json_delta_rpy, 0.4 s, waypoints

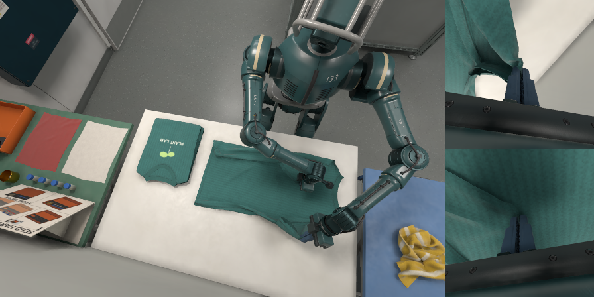R 408 112 819, 0 1 -100, 100 3 0, 3. L 659 121 941, 42 -33 -84, 91 18 38, 3. Base. Camera 699 -145 1886, -33 -15 -93, -26 96 -6

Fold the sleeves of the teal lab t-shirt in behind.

{"right": {"position": {"x": -15.6, "y": 0.1, "z": 43.4}, "rotation": {"roll": 0.0, "pitch": -0.1, "yaw": 0.0}, "grip": 0.01}, "left": {"position": {"x": 0.1, "y": 0.0, "z": 0.0}, "rotation": {"roll": 0.0, "pitch": -0.1, "yaw": 0.0}, "grip": 0.00}, "base": {"forward": -0.1, "left": 0.0, "turn_left": 0.0}}
